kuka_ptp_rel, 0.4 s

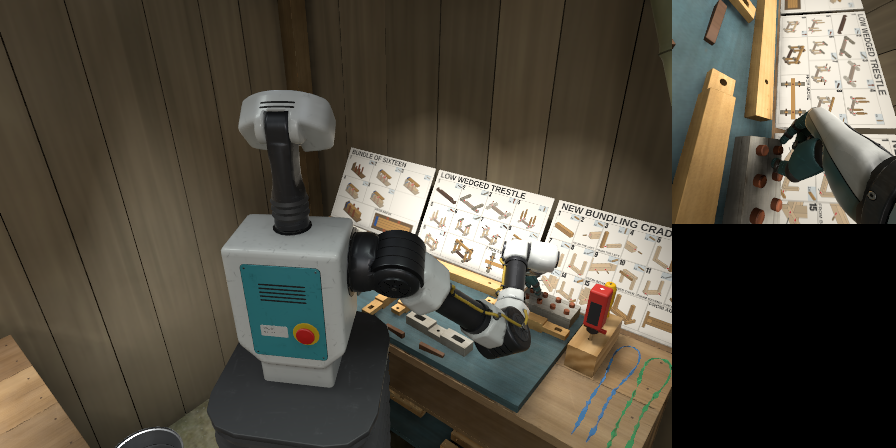R joints 20 39 77 42 -56 -46, 541 -528 75, 20 -37 -91, 89 46 0, 14, tips 15 26 125, 15 67 126, 6 43 75, -10 40 66, -22 40 59. Torso joints 422. Base. Camera -740 -263 960, 86 21 -47, 20 -98 -7

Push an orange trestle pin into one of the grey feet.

PTP_REL {A1 -0.05, A2 -0.04, A3 -0.15, A4 0.06, A5 0.16, A6 -0.11}
GRIP(7.4)
SET_thumb({thumb_x -0.3, thumb_y 6.1, thumb_z -0.1})
SET_index({index_x -0.9, index_y -0.7, index_z 0.0})
